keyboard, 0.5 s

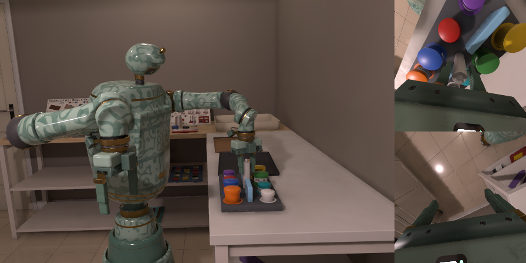R -197 298 746, 1 100 -1, 36 0 93, 110. L 176 390 1224, 1 100 1, 92 -2 40, 38. Base. Camera 490, -1 19 98, 100 4 0

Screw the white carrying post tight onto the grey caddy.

L> d1 f1 w2 k1 q58
